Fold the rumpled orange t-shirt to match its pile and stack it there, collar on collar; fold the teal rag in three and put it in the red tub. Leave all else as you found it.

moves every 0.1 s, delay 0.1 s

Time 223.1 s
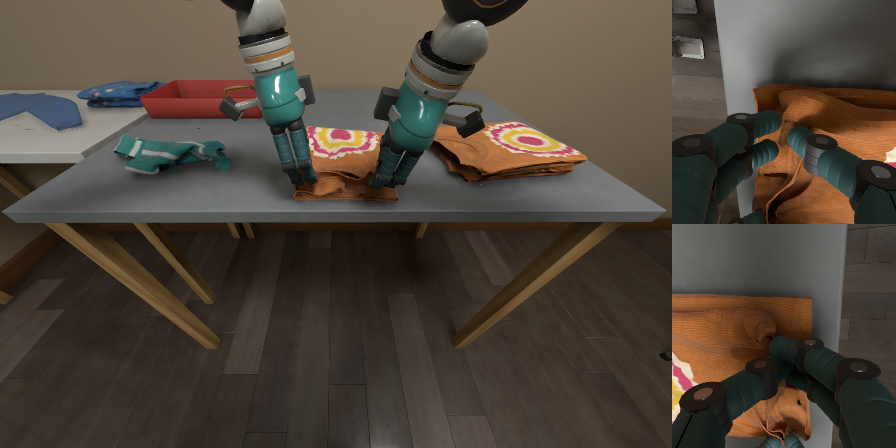C545 R517550326481595527496527404000t500498644i512499645m488506648e594476280 L488551331519598500499500600002t500510646i512491647m488490647e420480284 E500545

Lt500495500i500506499m500505500
Lt500494500i500507499m500505500
Lt500494500m500505500
Lt500494497i500507497m500504498
Lt500480489i500518491m500514493
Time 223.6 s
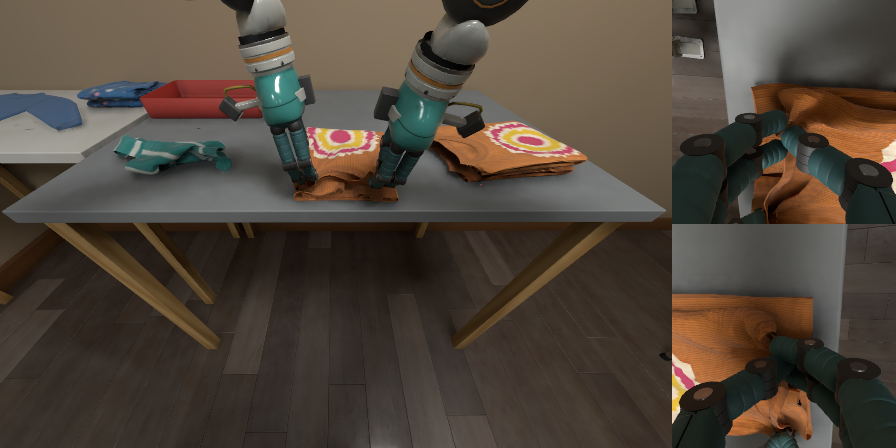C545 R517550326481595527496527404000t500498644i512499645m488506648e594476280 L488551331519598500499500600000t500506647i512494649m488496647e420480284 E500545

Lt500470480i500527485m500523487
Lt500467476i500530482m500525485
L500500499t500470478i500528483
L500499499t500477483i500517489
Lt500482487m500515491
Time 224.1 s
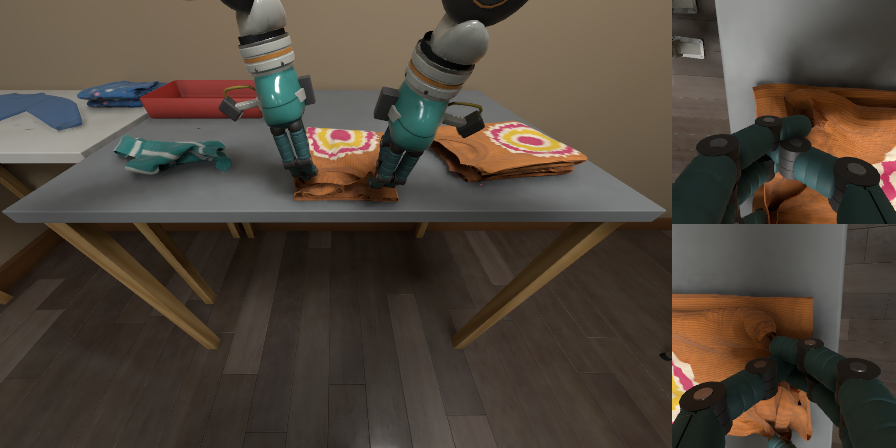C545 R517550326481595527496527404000t500498644i512499645m488506648e594476280 L488551330519598500499500600000t500492639i512510641m488506642e420480284 E500545

Li500513492m500515491
Lt500482486i500514491m500516490
Lt500483488
L500499499t500484488
hold
hold
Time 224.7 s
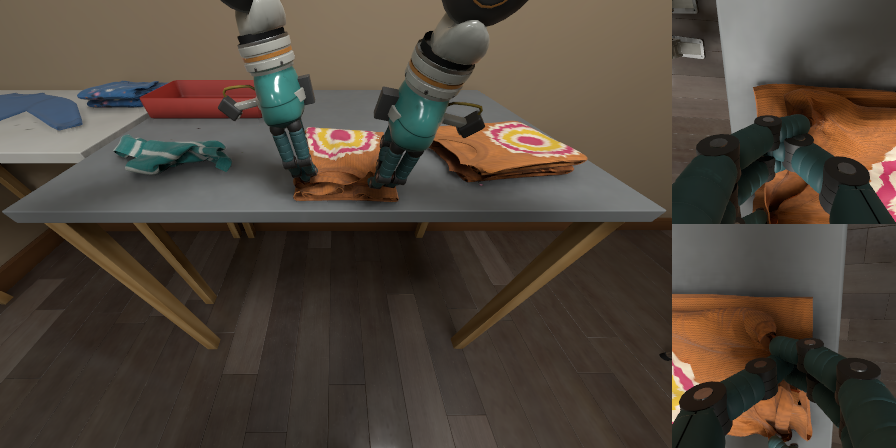C545 R517550326481595527496527404000t500498644i512499645m488506648e594476280 L488551330519598500499500600000t500489639i512509642m488506642e419480284 E500545

hold
hold
hold
hold
hold
hold
hold
hold
Lm500516490
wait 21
Lt500484487
hold
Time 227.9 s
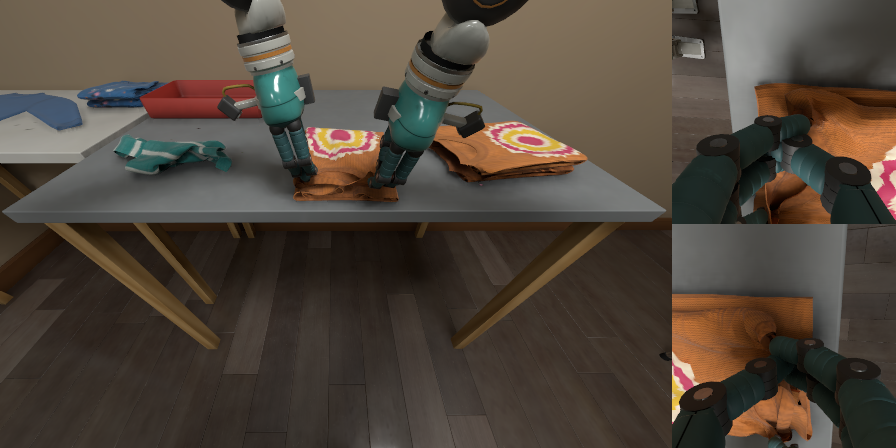C545 R517550326481595527496527404000t500498644i512499645m488506648e594476280 L488551330519598500499500600000t500489639i512509642m488507642e419480284 E500545

Lt500484488
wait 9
Lt500484487
hold
Lt500485488
hold
hold
hold
hold
R500501500501500500500 L500502500
R500502500 L500505499
R500503499 L500507497
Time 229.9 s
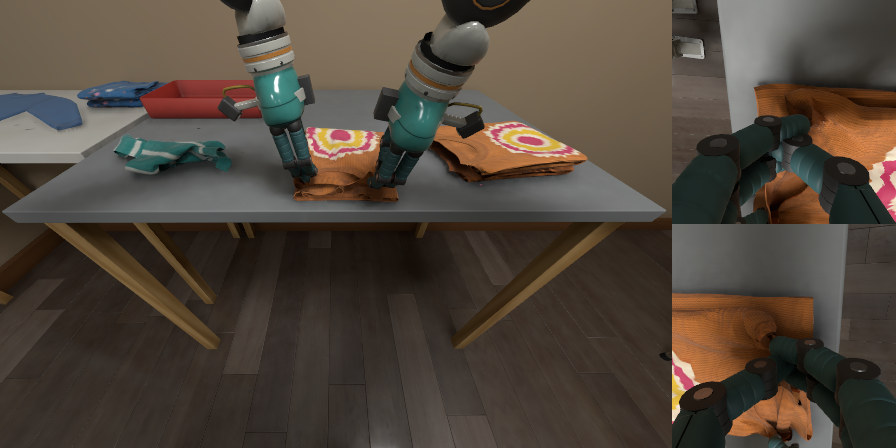C545 R517551326481594528496527404000t500498644i512499645m488506648e594476280 L488552330519598500499500600000t500489639i512509642m488507642e419480284 E500545

R500504498 L500507496501500500500
R500504496502500500500 L500506494t500484487
R500504494503500500500 L500505493
R501503494503500500500 L500503492
R500502493502500500500 L500502491
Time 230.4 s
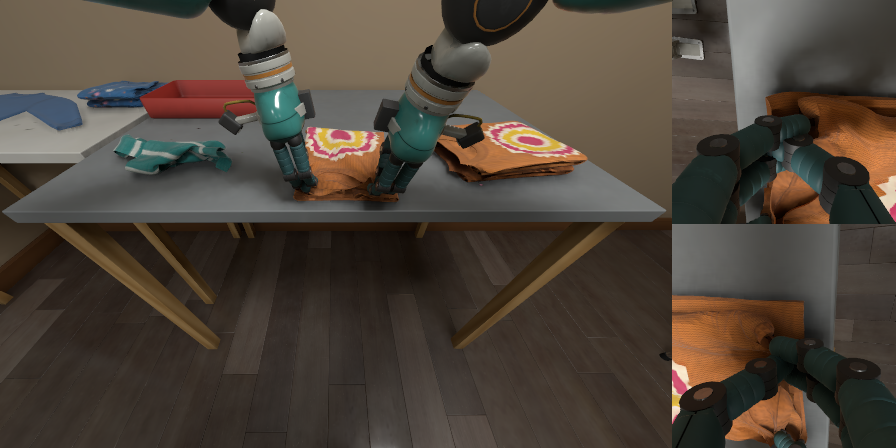C545 R517552324481593530496530405000t500498644i512499645m488506648e594477280 L488555327519598501499499600000t500489639i512509642m488507642e418481283 E500545

R500502492502501500500 L499501491t500485488
R500502492502501500500 L499501492
R500501493502500500500 L500501493
R500500495 L500501495
R500500497
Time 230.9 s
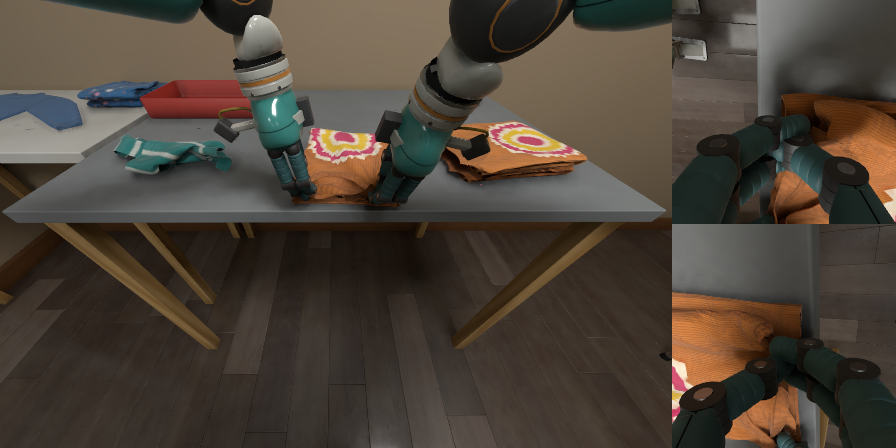C545 R517553321482592534495534406000t500498644i512498645m488506648e596478279 L488555323519598501499499600000t500489639i512509642m488507642e415482282 E500545

L500500499
hold
hold
hold
Lt500484487
hold
Lt500484488
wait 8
L500494498t500485488i500514491m500515491
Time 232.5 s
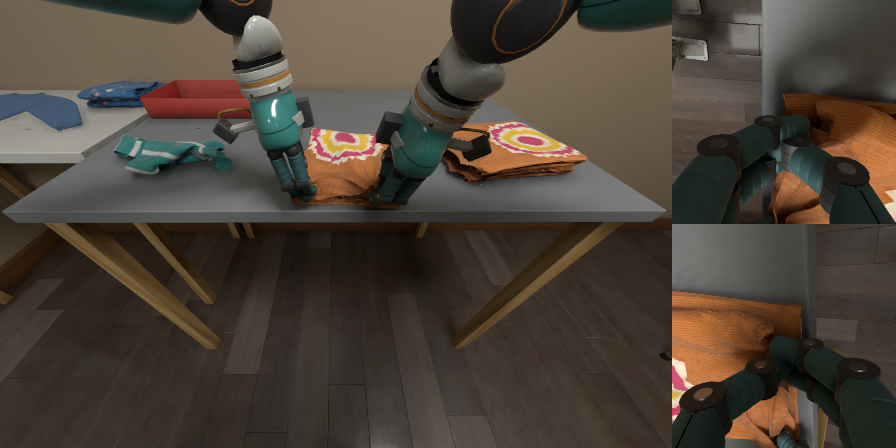C545 R517553320482592534496534406000t500498644i512498645m488506648e596478278 L488555322519598501499500600000t500489639i512509642m488507642e415482282 E500545

L500488497499499500500t500494494i500504496m500505496
L500485498t500513503i500487503m500488502
L501485500498500499500t500524507i500481504m500481504
L501485503498501499500t500524507i500480504m500480504
L501487505497501500500t500525509i500479505m500480505
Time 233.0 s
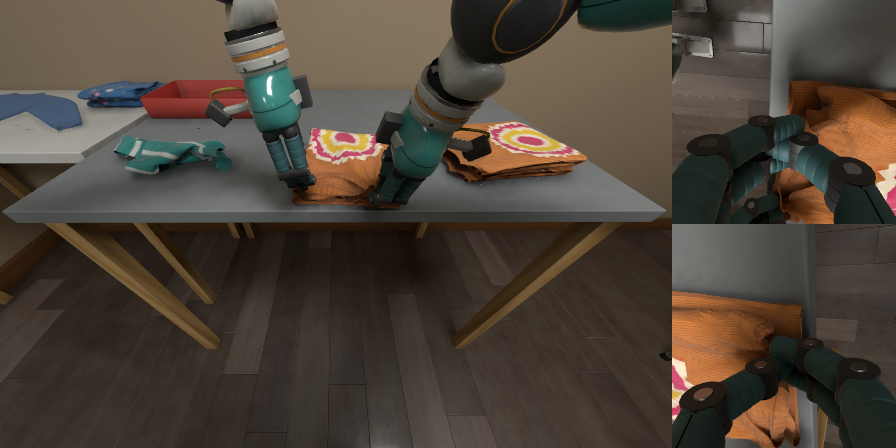C545 R517553320482592534496534406000t500498644i512498645m488506648e596478278 L488549322520598499498502600000t500492638i512505641m488503641e414479282 E500545

L501492504t500523508i500479506
Lt500524509m500481506
Lt500524508
R500500500 Lt500525509i500481506
Lt500523507m500481506
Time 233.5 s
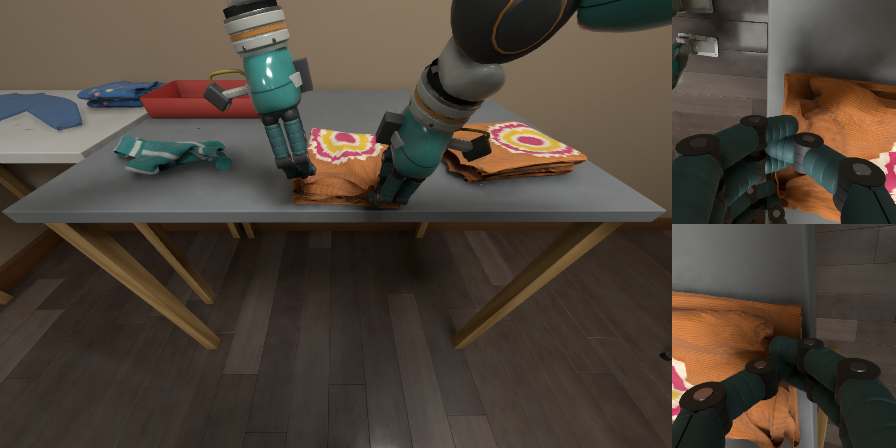C545 R517553320482592534495534406000t500498644i512498645m488506648e596478278 L488546323519598496499504600000t500495637i512501640m488501640e415477283 E500545

L500500501t500520508i500483507m500483507
L500499503499500500500t500529508i500474508m500474508
L501499506498500500500t500532509i500468509m500464509
L502499508497501500500t500539509i500467509m500465509
L501499509497501500500i500471506m500471506
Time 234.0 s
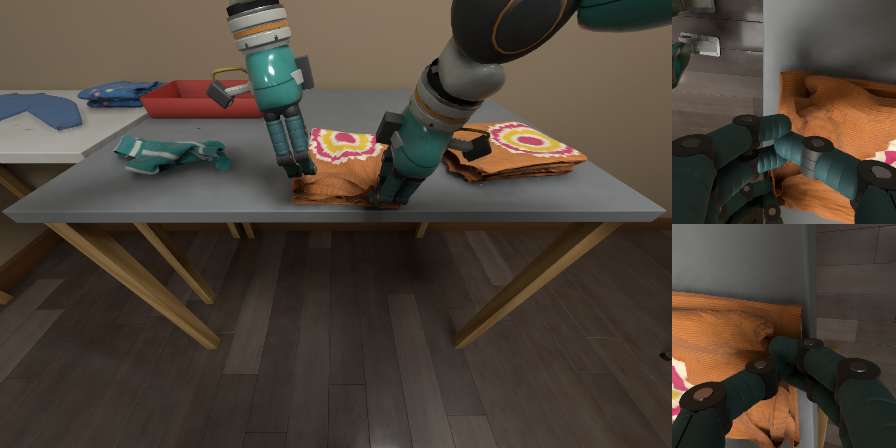C545 R517553320482592534495534406000t500498644i512498645m488506648e596478278 L488546325519598494499506600011t500513642i512486645m488485645e417477284 E500545

L501499507497501500500t500515501i500484501m500487501
L501501506497501500500t500505500i500492500m500494500
L501504505t500502500
L501507504499500500500
L500509503m500500499
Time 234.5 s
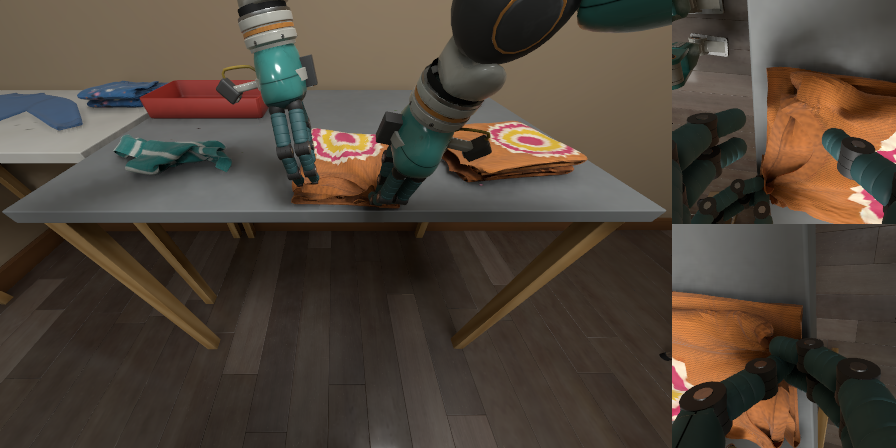C545 R517553320482592534495534406000t500498644i512498645m488506648e596478278 L489547328519598489501511599053t500536645i512465647m488465647e422478285 E500545

L500510501499500500500t500499500i500501499
L500510500
L500509500i500501500m500501500
L500508501
L500507500t500499500
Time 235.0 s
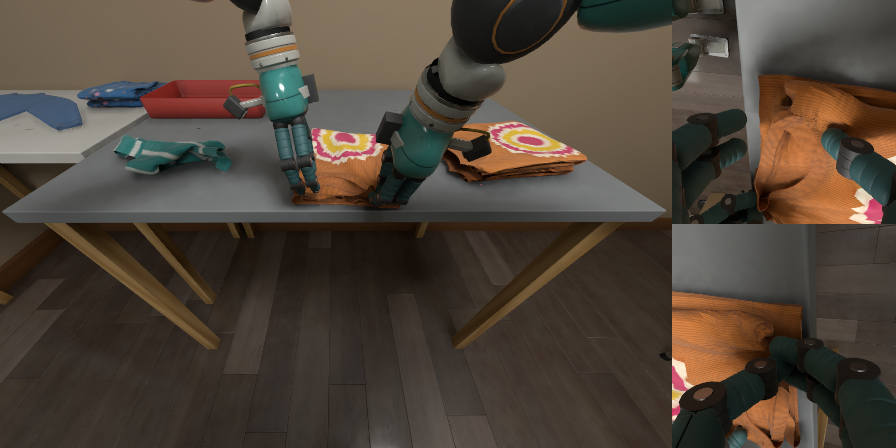C545 R517553320482592534496534406000t500498644i512498645m488506648e596478278 L489552329519597488501512599052t500535645i512466647m488466647e424481285 E500545

L500506500
L500504500
hold
hold
hold
R500500500501501500500 L500502499
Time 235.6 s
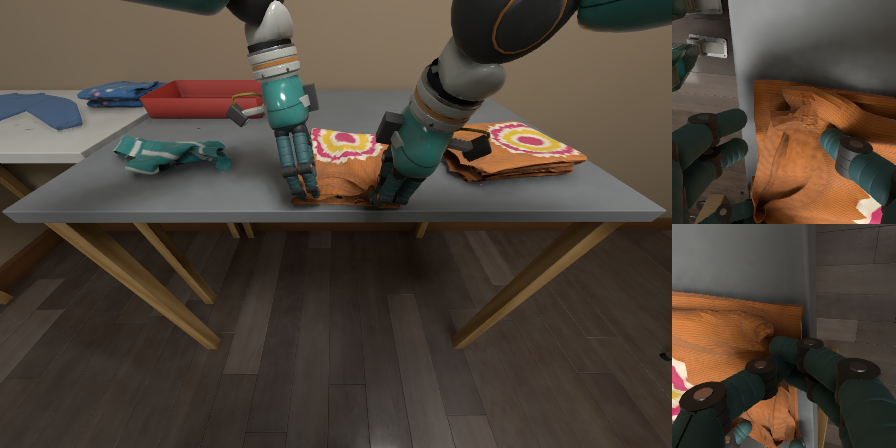C545 R517553320482592534496534406000t500498644i512498645m488506648e596478278 L489554329519597488501512599051t500534645i512466647m488467647e425482285 E500545

R500500499502501500500 L500504499t500500501
R500500498502501500500 L500503498
R500499499502501500500 L500501497t500499501
R500499498503501500500 L500501495t500499500
R500500497503500500500 L500501494
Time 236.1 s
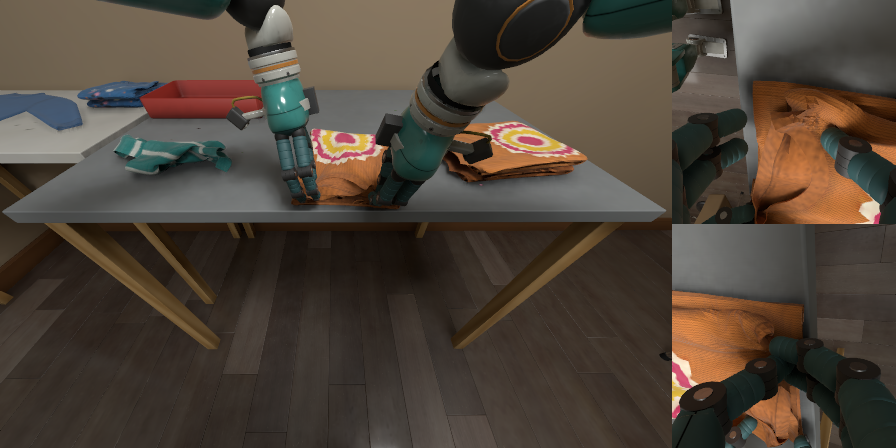C545 R517553320482591537494537407000t500498644i512498645m488506648e597479278 L489555328519597488501512599051t500535646i512466647m488467647e424482284 E500545

R500500497503500500500 L500501493
R500500496 L500501492
R500500495502501501500 L499501491
R500500496503501500500 L499501490t500499500
R500500496 L500501491
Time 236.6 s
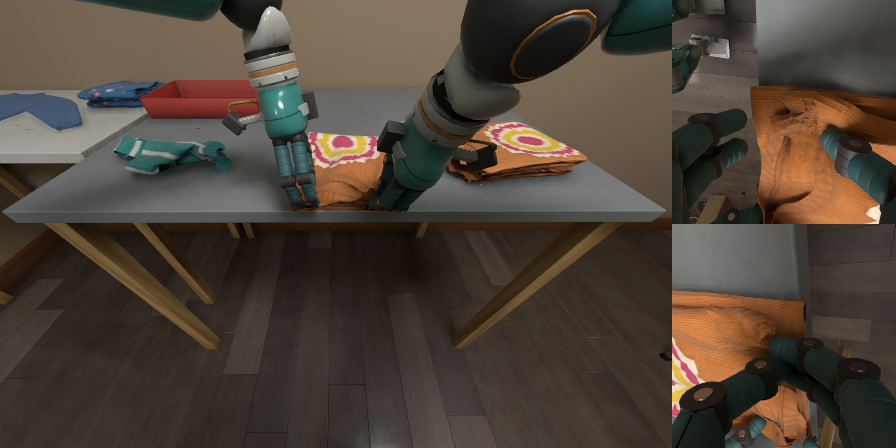C545 R517553318482589542493541409000t500498644i512498645m488506648e598480277 L489555323519597489501512599051t500535646i512466647m488467647e421482284 E500545

R500500497501500500500 L500501494
L500501497
hold
Lt500498500
Lt500498499
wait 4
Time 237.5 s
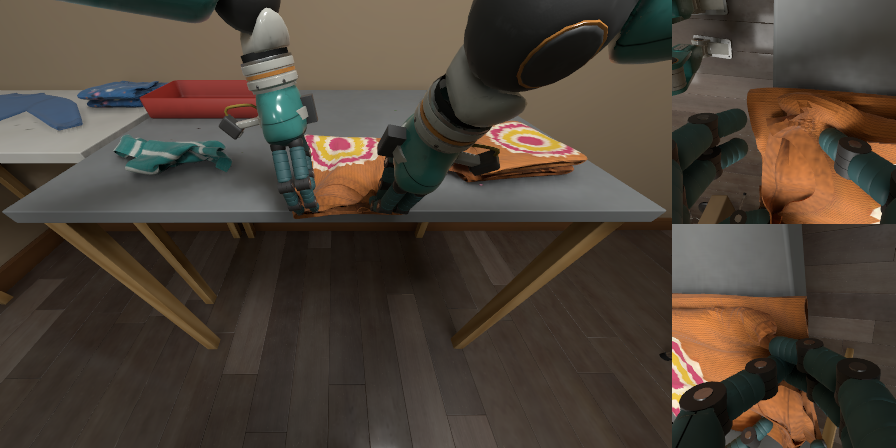C545 R517553317482588543493543410000t500498644i512498645m488506648e598481277 L489555321519597488501512599050t500533645i512466647m488467647e419483283 E500545

R500500498502500500500 L501500498
R500500495503501500500 L501500496
R500501492504501500500 L500501494
R500501491505501500500 L500501493t500500501
R500501490506501500500 L500501492
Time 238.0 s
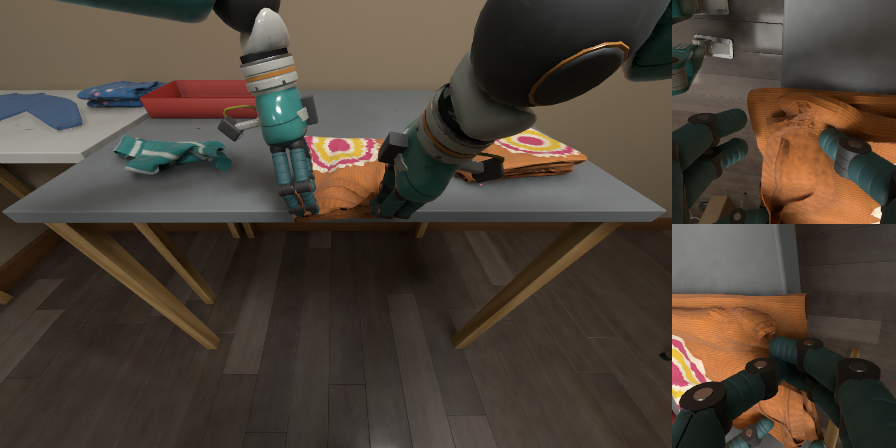C545 R517553315482586548492547412000t500498644i512498645m488506648e599482276 L489555319519597488501512599050t500533645i512466647m488467647e419483283 E500545

R500501490506501500500 L500500492
R500501490506501500500 L500501492
R500501491505501500500 L500501492
R500501492504501500500 L500501494
R500500494503501500500 L500501495
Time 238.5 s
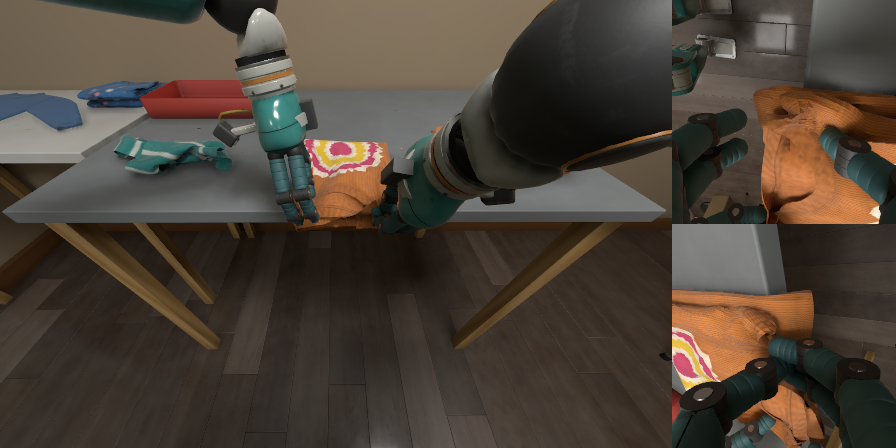C545 R517553310483581557490556418000t500499644i512498645m488506648e599487274 L489555315519597489501511599051t500534646i512466647m488467647e416483282 E500545

hold
R499500499501500500500
hold
hold
hold
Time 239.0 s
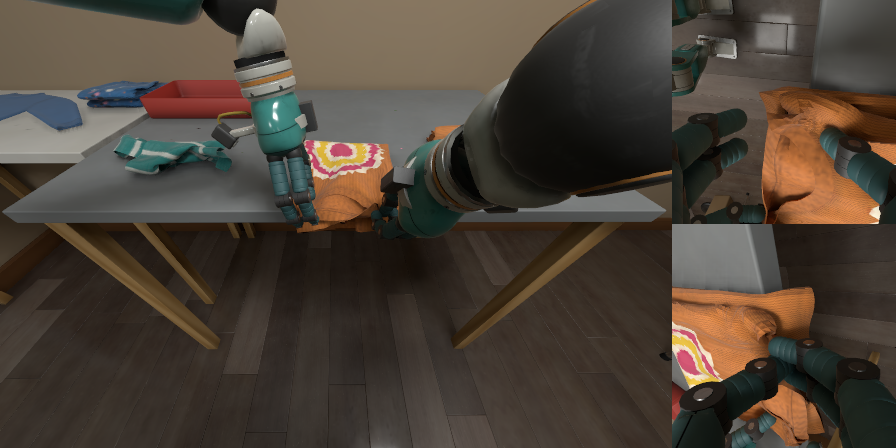C545 R517553308484579559490558419000t500499644i512498645m488506648e599489274 L489555314520597489501512599051t500534646i512466647m488467647e416483282 E500545

hold
hold
hold
Lt500499500
Lt500499499
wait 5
Lt500500501
Rt500528479m500472483 Lt500504501i500497500m500497500
Rt500513491i500495496m500486492 L500499500t500514501i500488500m500488500
Rt500477503i500529505m500521501 L500497500t500525499i500480500m500480500
R501501500t500453504i500552504m500547500 L500495500501500501500t500532498i500479500m500478500
R501501499501500499500t500445503i500556502m500548501 L500493500503499501500t500528496i500485499e497491501
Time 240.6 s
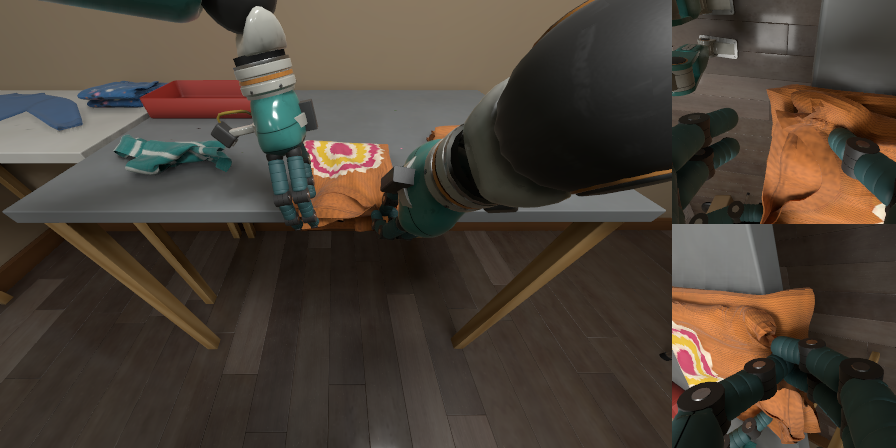C545 R517553308484579559490558419000t500497644i512502645m488507647e599488274 L489554314519597488501512599071t500545646i512457647m488457647e415482282 E500545

R500500498t500459498m500535498 L500492499505499500500t500519496
R499500497502500500500m500518497 L500492498507499500500t500503499
R500501495t500493498i500507498m500508498 L500493496508498500500t500491502
R500501494502501500500 L499493496509498500500t500488503
R501501495502501500500 L499494495510498500500
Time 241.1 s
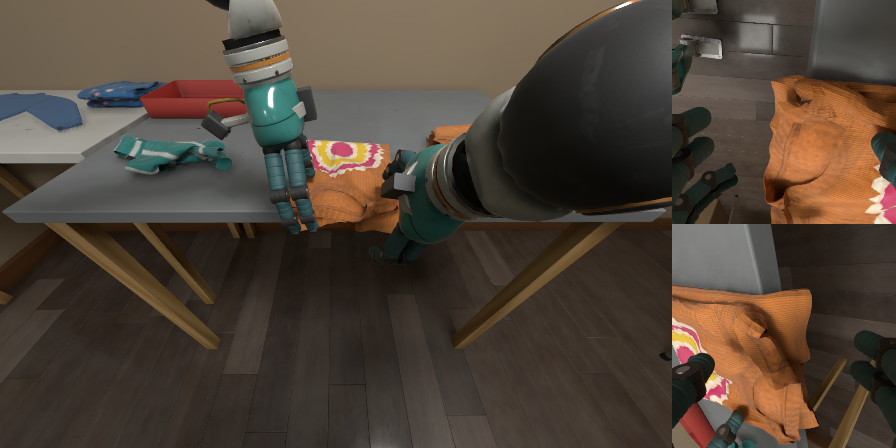C545 R517553307484577561490560421099t500441646i512557647m488557647e599490273 L489550313519598501498500600106t500565644i512442646m488442647e411478281 E500545

R500501495502500500500 L499496495509498500500
R500501495502500500500 L499498496509499500500
R500501496502500500500 L499500496509498501500
R500501498502501500500 L499501495509498501500
R500500498502501500500 L499501496509498500500
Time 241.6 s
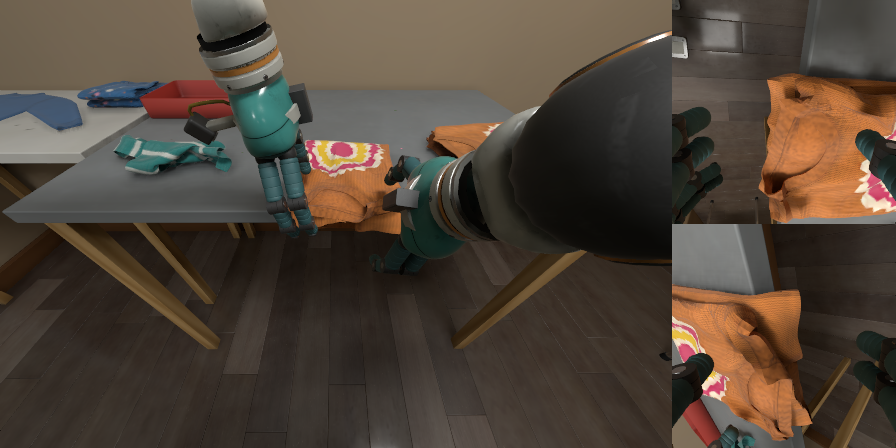C545 R517554305485575564489563423100t500441646i512558647m488558647e599492273 L489548312518597517495483599101t500560645i512442646m488442647e408477280 E500545

R500500498502500500500 L499502496509498500500
R500501498502500500500 L499502496509498500500
R501501498502501500500 L500502496510499500500
R500501499502500500500 L500502497510498500500
R500501499502500500500 L499502497509498501500
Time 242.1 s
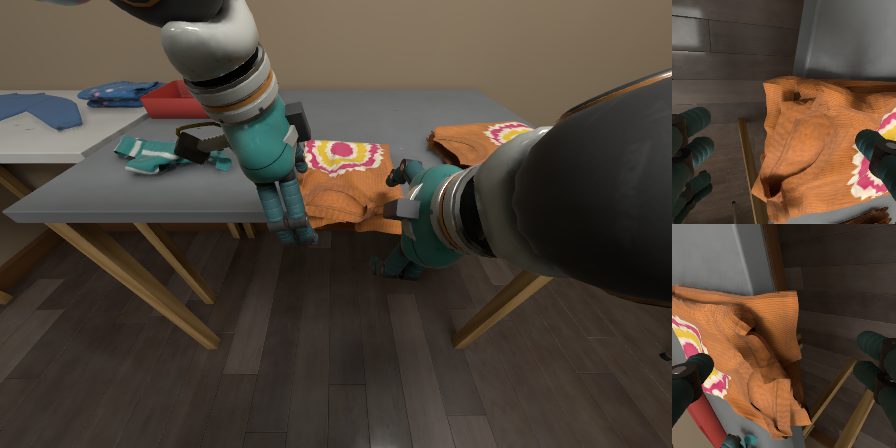C545 R517554304485572568488567426100t500441646i512558647m488558647e599494272 L489549309518592536492465593101t500560645i512442646m488442647e405480278 E500545

L499502497509498501500
R500500499501500500500 L499503497509498500500
R500501500502500500500 L499504498509499500500
L499504498509499501500
R501501502501501500500 L500505498509498500500
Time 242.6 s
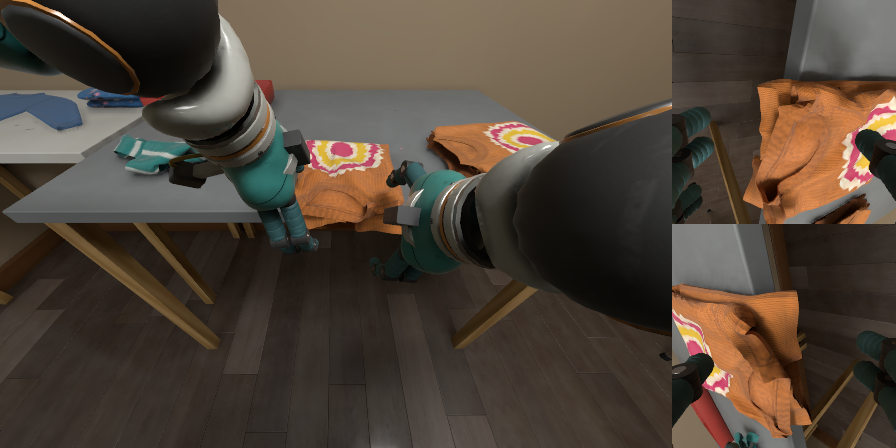C545 R517554303485570569488568428100t500441646i512558647m488558647e598495271 L488550309516585550489451586101t500560645i512442646m488442647e405484277 E500545

R501501503 L500506498510498500500e504511499
R500502502501500500500e499498502 L499507498509498500500
R500501502 L499506499508498500500
R500500503501500500500 L502505498507499500500e512493507
R501501503 L502505498506499500500e528460524
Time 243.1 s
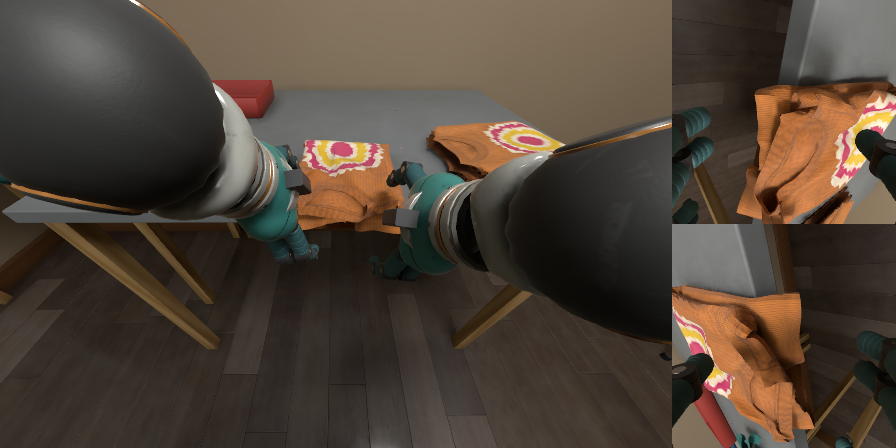C545 R517555305486569571488570429100t500441646i512558647m488558647e598495272 L488552308514575565486437576101t500560645i512442646m488442647e407490276 E500545

R501501502 L502504499506499500500e542443529
R501501502501500500500 L499503501505499501500e545447522
L496501502e529468511
L497501501500499500500e510488504
hold
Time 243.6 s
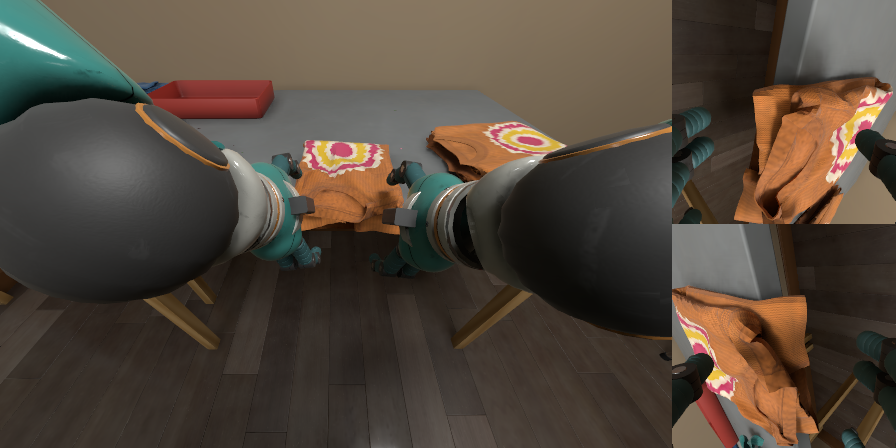C545 R518555306486568572488571430100t500441646i512558647m488558647e598495272 L488554308513568572486430570101t500560645i512442646m488442647e424468287 E500545

hold
hold
L500500500
hold
hold
R501502502t500497500i500503500m500504500 L499502502501500500500t500504500i500495500m500495500e507495502
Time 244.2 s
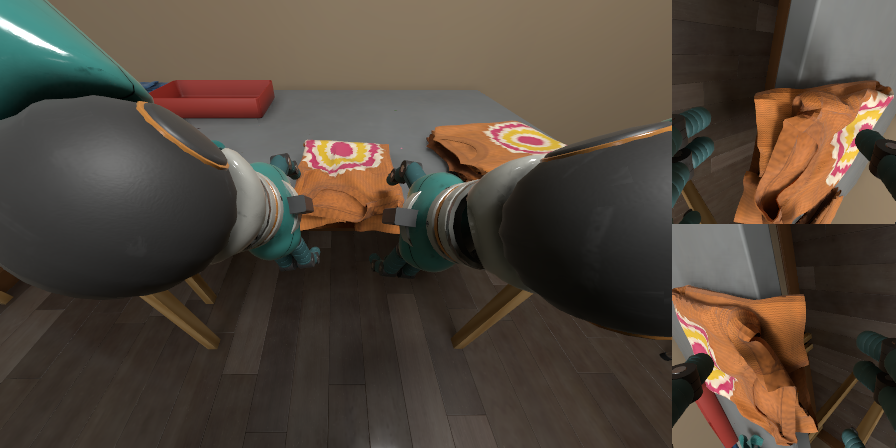C545 R518555306486568572488571430100t500441646i512558647m488558647e598495272 L487554308512569571485430570101t500560645i512442646m488442647e425468287 E500545

R502504505501501500500t500495500i500505500m500505500 L499504504e516488503
R503506508502501500500 L499505505502499500500t500504500e527481504
R503507510502500500500 L497505508503499500500e536477504
R503507511503500500500 L497506509503499500500e538480502
R503505512503501500500 L497506510503499500500e533485500
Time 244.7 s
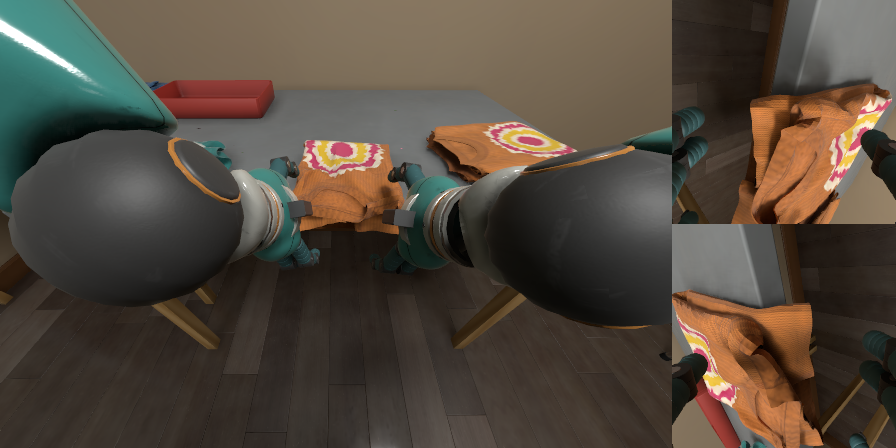C545 R519557309486567573487572432109t500436646i512562647m488562647e598496271 L487557310512567574485428568109t500564645i512437646m488437647e436460289 E500545

R502503513 L498503511e522490499
R502503513 L498503511e511495499
R502502514 L498503511e506497499
R502501514 L499502512e505497499
R502501514 L499502512e503498500
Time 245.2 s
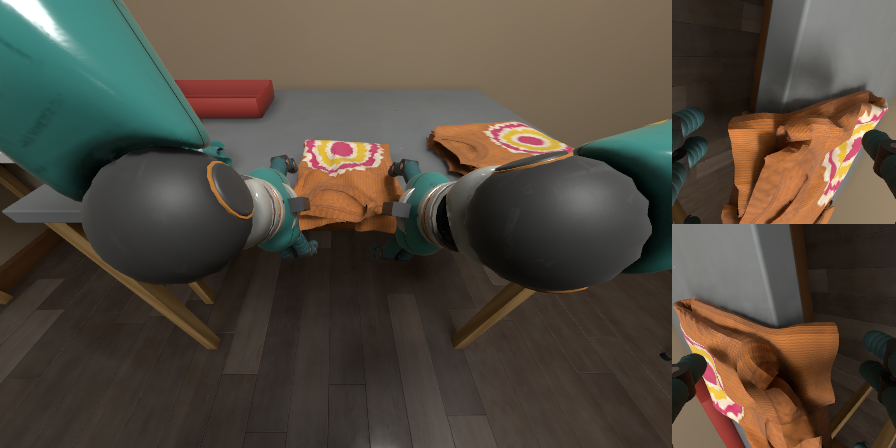C545 R520559316487565575487574434109t500436646i512562647m488562647e598495271 L485559316511565576484426565110t500564645i512437646m488437647e446455289 E500545

R501499513 L499500512e500498500
R501496512 L499496511e495497500
R500493509 L499493510501500500500e491497500
R500492505 L500492505e490497500
R501490502 L500490501e489495500
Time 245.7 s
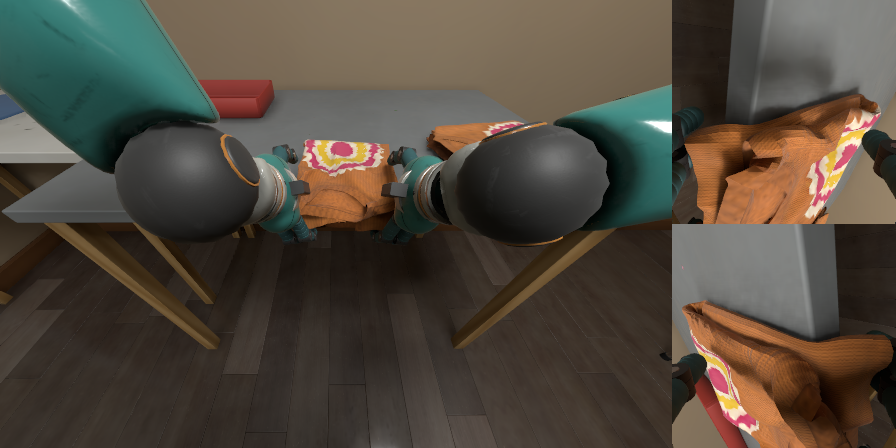C545 R520558323487565575487574434109t500436646i512562647m488562647e598493273 L485558322511564576484426565110t500564645i512437646m488437647e445453289 E500545

R500487500 L500488500e486495500
R500486500 L500486500e483496499
R500487500 L499487500e484496499
R500490500 L500490500e489497499
Le494499500
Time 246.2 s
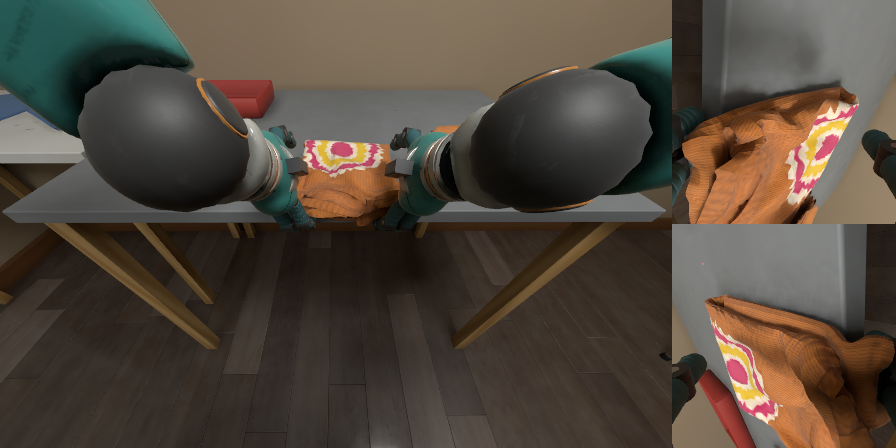C545 R521551323487565575487574434110t500436646i512562647m488562647e599488274 L485551323511564576485426565110t500564645i512437646m488437647e436451288 E500545

R500498500 L500498500
hold
hold
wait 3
R500499500t500505500i500497500m500497500 L501500499t500495500i500504500m500502500e497502500
R499498499t500507500i500496500m500496500 L501499498t500493500i500505500m500504500e494504500
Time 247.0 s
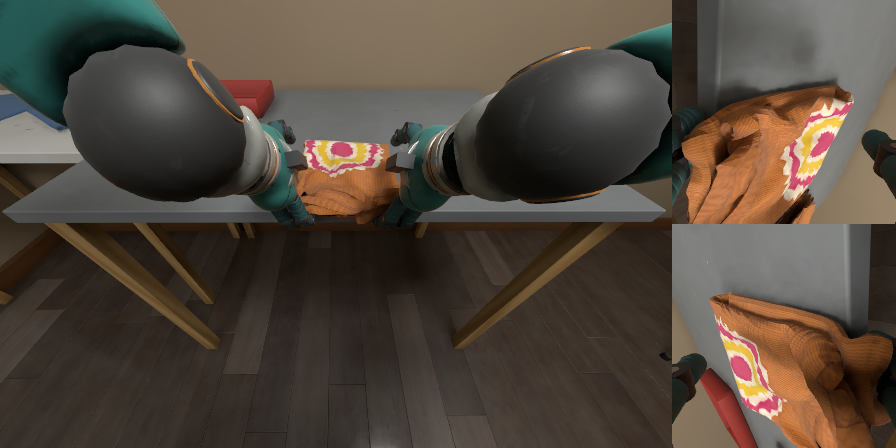C545 R521550323487565575487574434110t500436646i512562647m488562647e599488274 L485550323511564576484426565110t500564645i512437646m488437647e436451288 E500545

R499497498i500496500m500496500 L501498497i500505500e492504500
R499497497t500503500i500496500m500496500 L501498498t500497500i500505500m500504500e492504500
R500497498i500495500m500496500 L500497499i500506500m500504500e492503500
R500497498t500501500m500496500 L500497498t500499500i500506500m500504500e492503500
R500497498t500502500i500495500m500495500 L501497498t500498500i500506500m500504500e492504500
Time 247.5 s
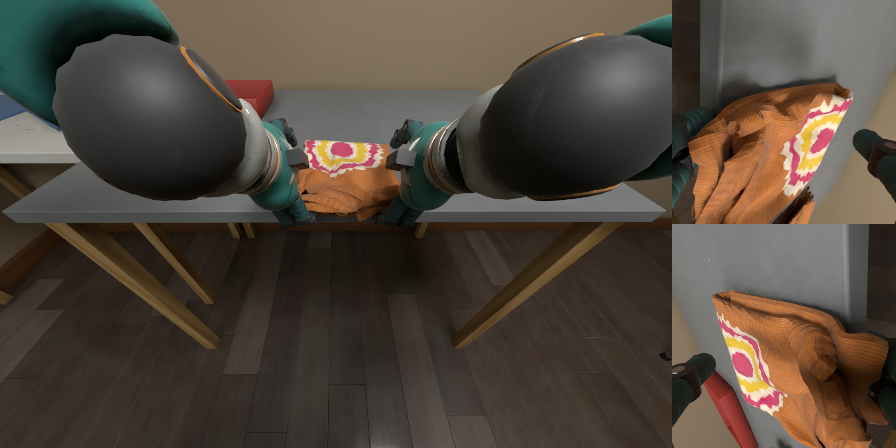C545 R520549322487565575487574434097t500443646i512556647m488557647e599487274 L485549321511564576484426565097t500558645i512445646m488443647e431454288 E500545

R499497499t500503500i500495500m500495500 L501497498t500497500i500506500m500504500e492504499
R499499499t500503500i500495500m500495500 L500499499t500497500i500506500m500504500e492505499
Rt500503500i500495500m500495500 L500500499t500497500i500506500m500504500e493506499
R500502498t500503500i500495500m500495500 L500502499t500496500i500506500m500504500e493508500
Rt500503500i500495500m500495500 L501501499t500496500i500506500m500505500e494507500
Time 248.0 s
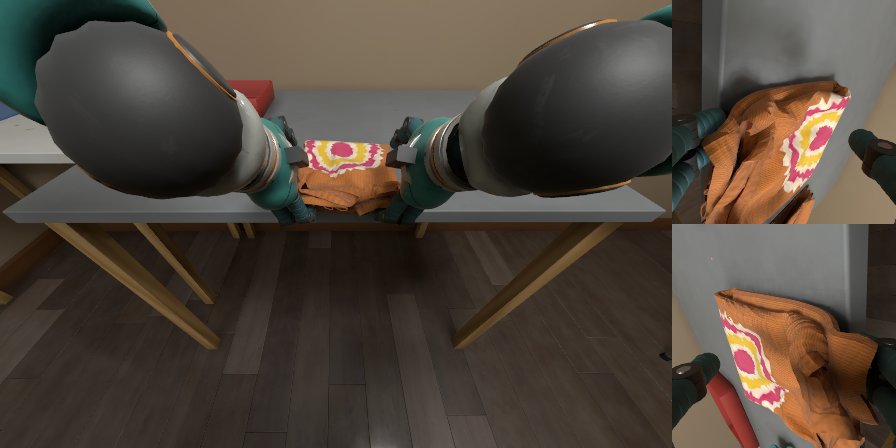C545 R520548321487565575487574434087t500446646i512550647m488551647e599487274 L485548321511564576484426565087t500554645i512453646m488448647e428456288 E500545

R500501499t500503500i500495500m500495500 Lt500496500i500505500m500505500e496505500
R499500499t500504500i500495500m500495500 L500500499500500500500t500496500i500505500m500505500
R499501499t500504500i500495500m500495500 L501500499t500496500i500505500m500505500
R499501498t500504500i500495500m500495500 L501501499t500496500i500505500m500505500
Rt500504500i500495500m500495500 L501501499t500496500i500505500m500505500
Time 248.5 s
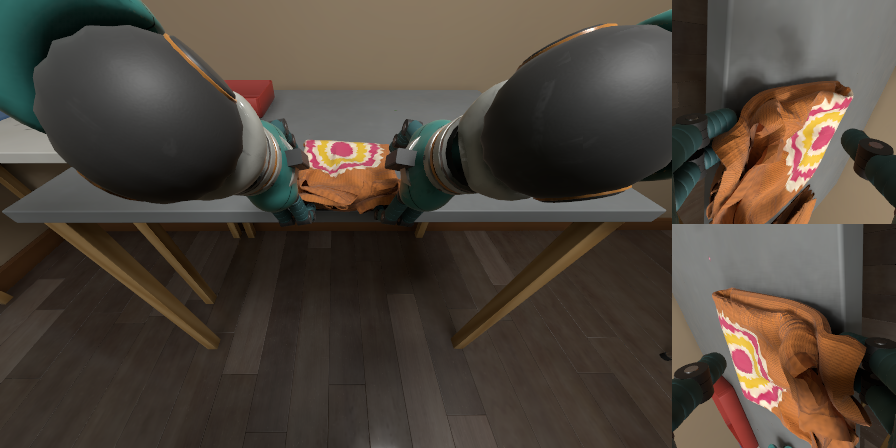C545 R520548321487565575487574434076t500451646i512543647m488544647e599488274 L486548320511564576484426565074t500549645i512460646m488454647e427458288 E500545

R500501499t500504500i500495500m500495500 Lt500496500i500505500m500505500
R500501499t500504500i500495500m500495500 L500501499t500496500i500505500m500505500
R499501499t500505500i500495500m500495500 L500501498t500495500i500505500m500505500
R499501499t500505500i500495500m500495500 Lt500495500i500505500m500505500
R500501499t500505500i500495500m500495500 L501501499t500495500i500505500m500505500
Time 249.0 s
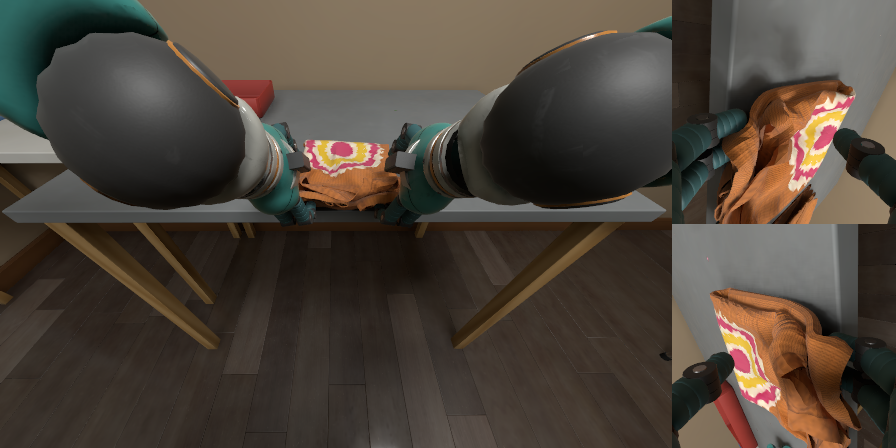C545 R519549320487565575487574434063t500457646i512536647m488537647e599488274 L486549319511564576484426565062t500543645i512467646m488461647e427459288 E500545

R500501499t500505500i500495500m500495500 L501501499t500495500i500505500m500505500
R499501498t500505500i500495500m500495500 Lt500495500i500505500m500505500
Rt500505500i500495500m500495500 L501500499t500495500i500505500m500505500
Rt500505500i500495500m500495500 L501501498t500495500i500505500m500505500
R500500499t500505500i500495500m500495500 Lt500495500i500505500m500505500
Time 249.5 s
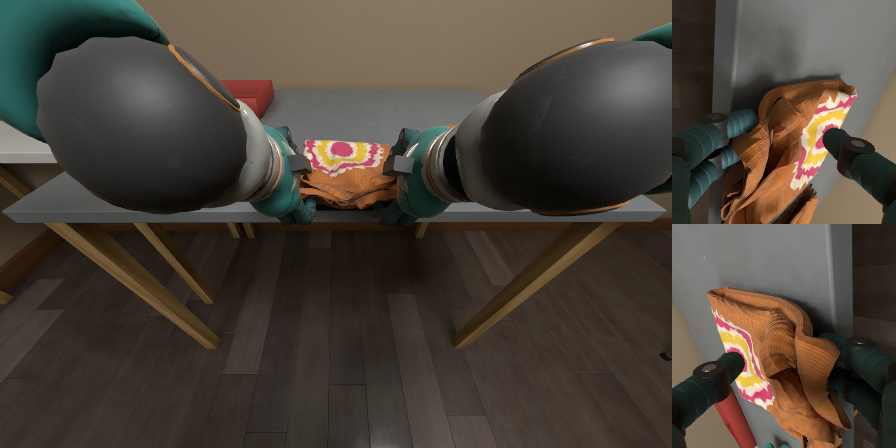C545 R519549319487565575487574434049t500464646i512530647m488531647e599489274 L486549319511564576484426565047t500535645i512474646m488468647e427459288 E500545

R500501499t500505500i500495500m500495500 L500501499t500495500i500505500m500506500
R500502498t500505500i500495500m500495500 L500501499t500495500i500505500m500506500
R500502498t500505500i500495500m500495500 L500502498t500495500i500505500m500506500
R499502498t500505500i500495500m500495500 L501502498t500495500i500505500m500506500
R499502498t500505500i500495500m500494500 L501502498t500495500i500505500m500506500
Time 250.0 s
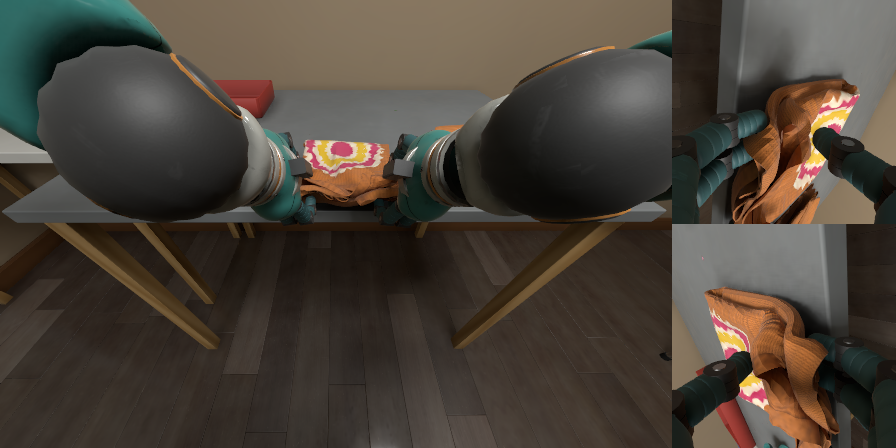C545 R519550318487565575487574434034t500472646i512522647m488523647e598490274 L487550318511564576484426565031t500527645i512482646m488476647e428460288 E500545

Rt500505500i500495500m500494500 L501502498t500495500i500505500m500506500
R500502498t500505500i500495500m500494500 L500502498t500495500i500505500m500506500
R499502498t500505500i500494500m500494500 L500502498t500495500i500505500m500506500
R499502498t500505500i500494500m500494500 L501502498t500495500i500505500m500506500
R500502498t500505500i500494500m500494500 Lt500495500i500505500m500506500
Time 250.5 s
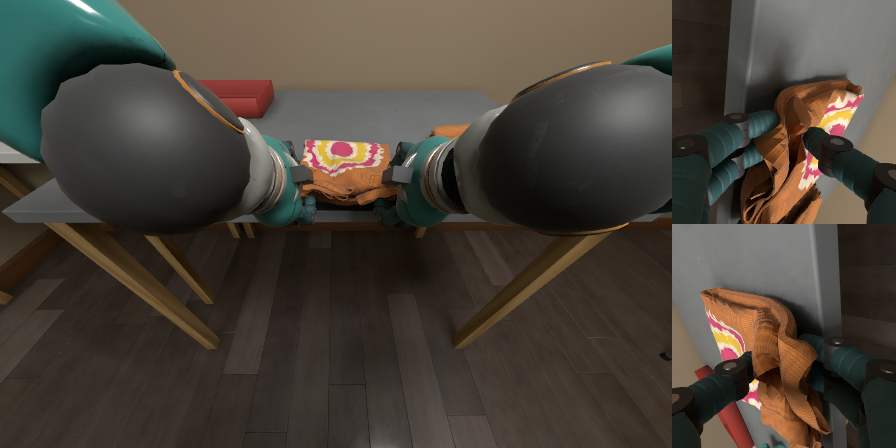C545 R519551318487565575487574434020t500479646i512516647m488516647e598490274 L487551317511564576484426565018t500521645i512488647m488484647e428461288 E500545

Rt500506500i500494500m500494500 L500501499t500495500i500505500m500506499
Rt500506500i500494500m500494500 Lt500495500i500505500m500506499
R499500500t500506499i500493499m500493499 Lt500495500i500506500m500506500
Rt500507499i500493499m500493499 Lt500495500i500506500m500505500
Rt500503499i500492499m500492499 Lt500494499i500507499m500506499
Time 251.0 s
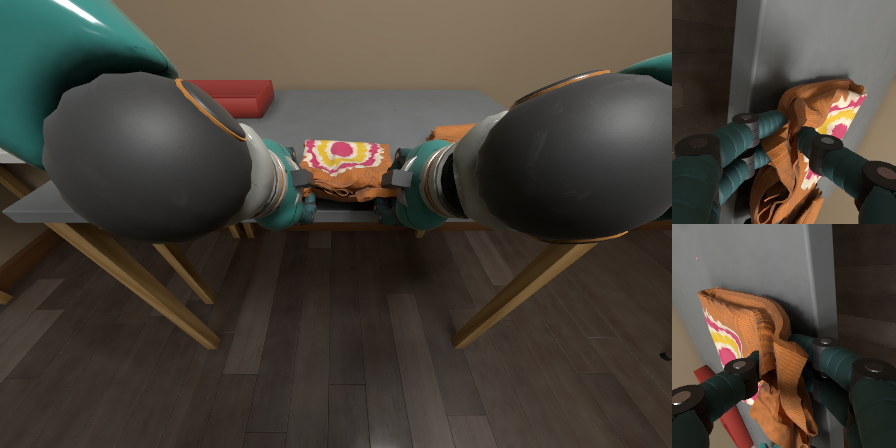C545 R519551317487565575487574434009t500484646i512509648m488510648e598491274 L487551316511564576484426565006t500515646i512493647m488491647e428462288 E500545

Ri500492499m500492499 Lt500498499m500508499
Rt500505498i500496498m500496498
Rt500518493i500488494m500488494 Lt500496499i500505498m500503499
Rt500530485i500479488m500479488 Lt500483493i500513493m500511494
Rt500537477i500472483m500472483 Lt500471485i500522487m500520488
Rt500536478 Lt500464478i500529482m500527483
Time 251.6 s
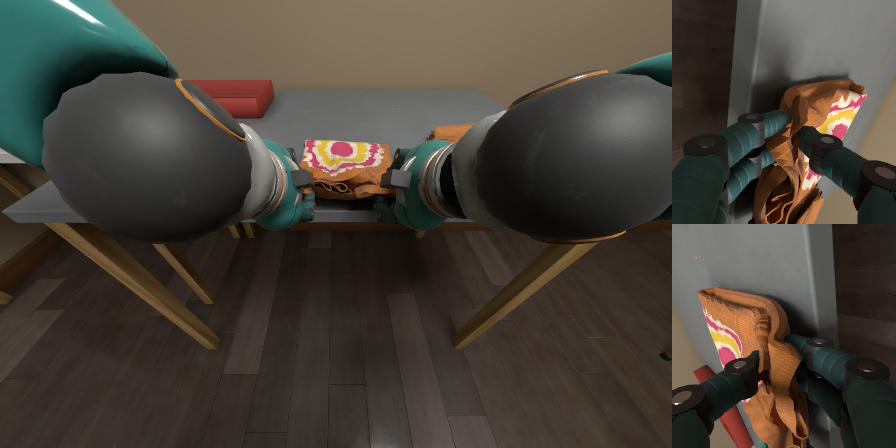C545 R518551317487565575487574434005t500484647i512506648m488506648e598491274 L487551316511564576484426565003t500515647i512496648m488494648e428462288 E500545

Ri500473484
hold
Lt500466479
R500499500
R500493501499500500500 L500494501498500500500
R500486503497499501500 L500486503496501500500
R500477506494498501500 L501476506494502500500e493469497
R501471509493498500500 L500471508492502500500e492462495
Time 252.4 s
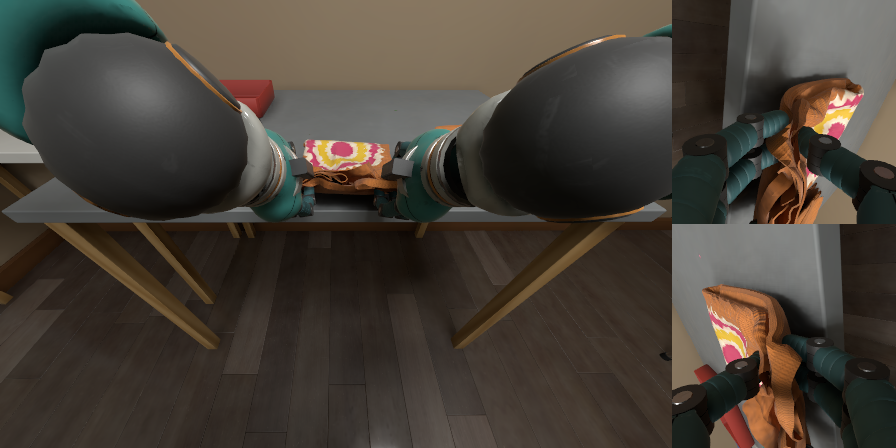C545 R518548318486566574487572432004t500485646i512506647m488506647e599488274 L487548317512566574485427567002t500514646i512495648m488495647e427458288 E500545

R500468511492498500500 L500468511492501500500e491460492
R500469513492499500500 L500469513492501500500e491463491
R500469516493499500500 L500469515492502500500e493465490
R500472517492498500500 L500472517492502500500e494468490
R501471520492498500500 L501471519492501500500e497470489
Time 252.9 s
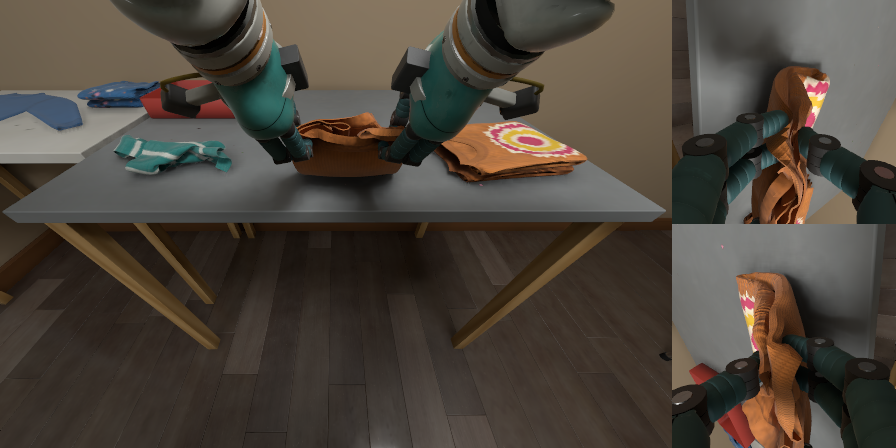C545 R518533324484576563489562423004t500485646i512506647m488507647e601472277 L487533323513576563487438577002t500514646i512495648m488495647e422438284 E500545

R500472520493499500500 L500472520492501500500e500473489
R500473521493499500500 L500473522493502500500e502476490
R500475523493499500500 L500475523493502500500e503481493
R500476525493498500500 L500476524493501499500e503487495
R500477526493498499500 L499478525492501499500
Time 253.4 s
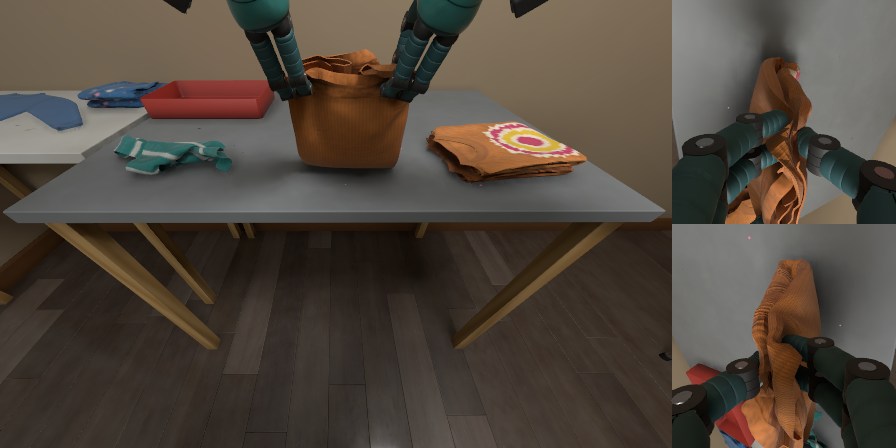C545 R518518335482584552491551415004t500486646i512506647m488507648e599459279 L487518335515584552490449585002t500513645i512495648m488495647e423425278 E500545

R500475525493499500500 L500475525493501500500
R500477522493499500500 L500476522493502500500
R500474520494499500500 L501475518494502500500
R500472517495499500500 L500473515495501500500
R500470514496499500500 L500470513496501500500
